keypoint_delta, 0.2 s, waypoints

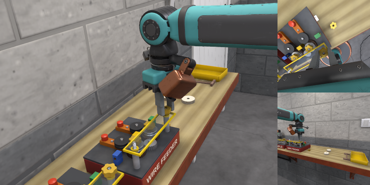R 43 345 625, 0 100 0, 77 0 64, 26. Camera 1350, -4 42 91, 100 9 0

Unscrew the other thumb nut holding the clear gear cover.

R499500500487501496515500504
